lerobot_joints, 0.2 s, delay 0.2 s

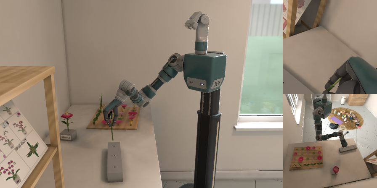R joints 31 29 -22 107 17 -91 55, 598 -186 180, 10 18 -98, 90 -44 1, 0, tips 15 39 124, 16 56 125, 7 44 66, -10 42 59, -21 41 53. Torso joints 758. Base. Camera 1376 856 727, -67 -69 -28, -72 69 0
{"j1.pos": 31.4, "j2.pos": 28.7, "j3.pos": -21.8, "j4.pos": 106.7, "j5.pos": 17.0, "j6.pos": -91.5, "j7.pos": 54.5, "grip.pos": 0, "thumb_x.pos": 15.1, "thumb_y.pos": 39.3, "thumb_z.pos": 124.0, "index_x.pos": 16.1, "index_y.pos": 55.8, "index_z.pos": 125.5, "middle_x.pos": 6.7, "middle_y.pos": 44.4, "middle_z.pos": 66.5, "ring_x.pos": -10.2, "ring_y.pos": 41.7, "ring_z.pos": 59.0, "little_x.pos": -21.2, "little_y.pos": 40.6, "little_z.pos": 53.5, "t1.pos": 758.3, "forward.pos": 0.0, "left.pos": 0.0, "turn_left.pos": 0.0}

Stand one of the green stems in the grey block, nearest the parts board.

{"j1.pos": 29.6, "j2.pos": 28.4, "j3.pos": -22.8, "j4.pos": 107.7, "j5.pos": 14.4, "j6.pos": -89.5, "j7.pos": 55.6, "grip.pos": 0, "thumb_x.pos": 15.7, "thumb_y.pos": 43.8, "thumb_z.pos": 122.9, "index_x.pos": 17.2, "index_y.pos": 52.2, "index_z.pos": 124.0, "middle_x.pos": 6.7, "middle_y.pos": 44.2, "middle_z.pos": 66.1, "ring_x.pos": -10.3, "ring_y.pos": 41.6, "ring_z.pos": 58.9, "little_x.pos": -20.7, "little_y.pos": 40.6, "little_z.pos": 53.6, "t1.pos": 758.3, "forward.pos": 0.0, "left.pos": 0.0, "turn_left.pos": 0.0}
